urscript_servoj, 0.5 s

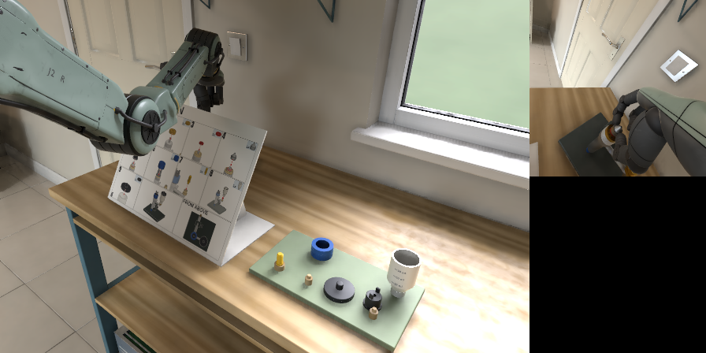R joints -29 44 64 12 -70 -17, 722 429 170, 3 4 -100, 70 72 5, 1, tips 14 41 129, 33 69 132, 8 54 84, -13 50 75. Torso joints 692. Camera 85 -442 565, 62 61 -49, 71 -71 2
servoj([-0.5122, 0.7713, 1.1166, 0.2022, -1.2176, -0.2894])
rq_move(252)
set_thumb([0.014, 0.041, 0.129])
set_index([0.033, 0.069, 0.132])
set_middle([0.008, 0.054, 0.084])
set_ring([-0.013, 0.050, 0.075])
set_torso([0.692])

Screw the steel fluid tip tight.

servoj([-0.5121, 0.7703, 1.1169, 0.2017, -1.2168, -0.2891])
rq_move(234)
set_thumb([0.019, 0.035, 0.128])
set_index([0.028, 0.075, 0.131])
set_middle([0.008, 0.054, 0.083])
